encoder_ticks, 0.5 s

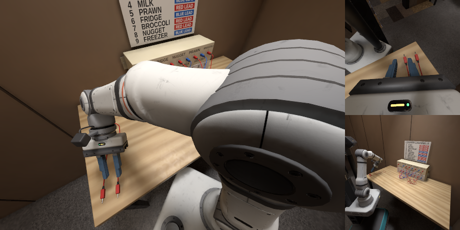R joints -84 15 106 31 90 -138, -18 390 92, -56 -38 -73, -56 83 0, 29. Torso joints 286. Base. Head 26 52. Camera -9 183 491, 56 27 -78, 43 -90 0
1090,2219,3252,2406,3071,473,29,286,0,0,2048,2341,2636

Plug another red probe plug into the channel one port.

1038,2265,3246,2390,3057,426,29,286,0,0,2048,2341,2636
